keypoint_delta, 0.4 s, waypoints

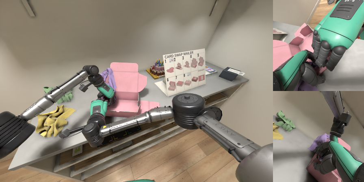R -203 421 322, -13 83 53, -20 -55 81, 27, tips 15 29 123, 21 72 125, 3 69 124, -12 66 121, -28 68 109. L -192 442 390, -33 94 5, -93 -34 12, 40, tips 15 -14 124, 23 -68 125, 6 -69 125, -10 -40 66, -21 -39 59. Base. Head -6 33. Camera 489, 1 66 75, 100 -1 0

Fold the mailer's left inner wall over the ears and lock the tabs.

R500505503501500501503505495t499501500i499496500m500501501r500500500l500500500 L489504503517509496511499496t500499500i500501500m500508500r500500500l500500500 B500500500 E501500
